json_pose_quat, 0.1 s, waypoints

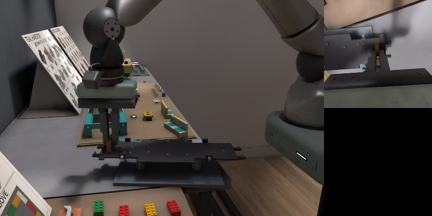R 587 104 77, 0 0 -100, 98 -20 0, 8. Base. Camera 581 687 323, -17 -94 -30, -98 17 0
{"arm": {"position": [0.587, 0.104, 0.077], "rotation": [0.000, 0.776, 0.631, -0.002], "gripper": 0.008}, "base": [0.000, 0.000, 0.000]}

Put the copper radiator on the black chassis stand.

{"arm": {"position": [0.587, 0.104, 0.076], "gripper": 0.042}}
